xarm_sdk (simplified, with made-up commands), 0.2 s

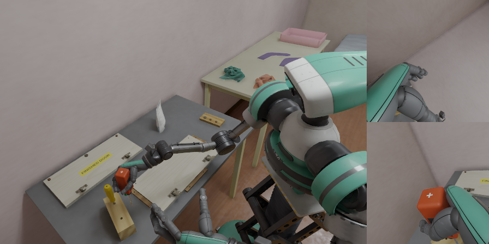R 675 -80 261, 50 72 -49, 83 -56 2, 12, tips 15 30 123, 21 58 124, 4 56 123, -12 69 121, -28 71 109. L 489 173 507, 14 -99 8, -99 -14 1, 96, tips 15 12 123, 21 -106 124, 4 -106 125, -13 -107 122, -28 -104 102. Base. Camera 530 468 970, -15 -77 -61, -98 21 -3
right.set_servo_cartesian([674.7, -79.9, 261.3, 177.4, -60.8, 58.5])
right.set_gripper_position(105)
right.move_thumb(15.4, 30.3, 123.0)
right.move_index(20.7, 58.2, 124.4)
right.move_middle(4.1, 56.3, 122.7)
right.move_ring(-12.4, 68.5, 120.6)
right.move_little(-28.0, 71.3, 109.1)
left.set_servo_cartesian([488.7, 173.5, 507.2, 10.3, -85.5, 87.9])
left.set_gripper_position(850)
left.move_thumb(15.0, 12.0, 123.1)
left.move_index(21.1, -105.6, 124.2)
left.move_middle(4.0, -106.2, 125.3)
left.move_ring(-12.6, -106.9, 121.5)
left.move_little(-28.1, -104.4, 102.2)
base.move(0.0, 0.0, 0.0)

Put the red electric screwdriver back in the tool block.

right.set_servo_cartesian([712.8, -66.8, 260.6, 176.9, -60.8, 48.6])
right.set_gripper_position(0)
right.move_thumb(16.9, 43.3, 119.9)
right.move_index(21.4, 56.0, 124.2)
right.move_ring(-12.3, 66.3, 120.0)
right.move_little(-27.9, 69.9, 109.0)
left.set_servo_cartesian([488.2, 173.5, 507.5, 9.8, -85.5, 88.4])
base.move(0.1, 0.1, 0.0)
